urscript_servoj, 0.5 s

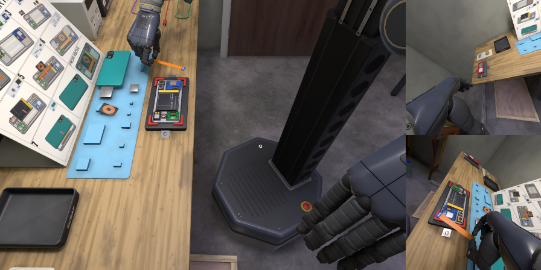R joints 85 95 -119 116 95 -26 -22, 380 -266 899, 1 -2 -100, 72 69 -1, 2, tips 17 33 107, 18 57 109, 6 44 64, -10 43 57, -22 42 52. L joints -95 -66 145 125 79 -114 19, 335 358 1116, 0 0 -100, -100 0 0, 96, tips 15 12 123, 21 -106 124, 4 -106 125, -13 -107 122, -28 -104 102. Torso joints 588. Base. Camera 536 389 1420, -26 -53 -81, -89 45 -1
servoj([1.4868, 1.6626, -2.0691, 2.0298, 1.6542, -0.4614, -0.3856]) # right
rq_move(249) # right
set_thumb([0.017, 0.033, 0.107]) # right
set_index([0.018, 0.057, 0.109]) # right
set_middle([0.006, 0.044, 0.064]) # right
set_ring([-0.010, 0.043, 0.057]) # right
set_little([-0.022, 0.042, 0.052]) # right
servoj([-1.6569, -1.1604, 2.5236, 2.1732, 1.3854, -1.9828, 0.3256]) # left
rq_move(0) # left
set_thumb([0.015, 0.012, 0.123]) # left
set_index([0.021, -0.106, 0.124]) # left
set_middle([0.004, -0.106, 0.125]) # left
set_ring([-0.013, -0.107, 0.122]) # left
set_little([-0.028, -0.104, 0.102]) # left
set_torso([0.588])
set_base([0.000, 0.000, 0.0000])

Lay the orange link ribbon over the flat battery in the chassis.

servoj([1.2042, 1.4654, -1.8794, 1.8069, 1.9789, -0.9224, -1.1128]) # right
rq_move(255) # right
set_thumb([0.017, 0.037, 0.104]) # right
set_index([0.020, 0.051, 0.105]) # right
set_middle([0.006, 0.045, 0.064]) # right
set_ring([-0.010, 0.043, 0.056]) # right
set_little([-0.021, 0.042, 0.051]) # right
servoj([-1.6562, -1.1594, 2.5238, 2.1737, 1.3855, -1.9830, 0.3248]) # left
set_base([0.000, 0.000, -0.0001])
